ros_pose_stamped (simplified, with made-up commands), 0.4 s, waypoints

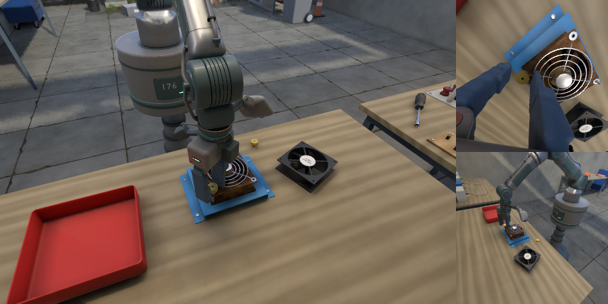R 699 -30 80, 0 0 -100, -55 84 0, 38. Camera 1027 -149 503, -67 30 -68, 40 92 1
pose: {position: {x: 0.6992, y: -0.0303, z: 0.0803}, orientation: {x: 0.286, y: -0.958, z: 0.002, w: 0.002}}
gripper: {position: 0.0380}

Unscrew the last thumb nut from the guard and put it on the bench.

pose: {position: {x: 0.7126, y: -0.0296, z: 0.0803}, orientation: {x: -0.193, y: -0.981, z: 0.001, w: 0.001}}
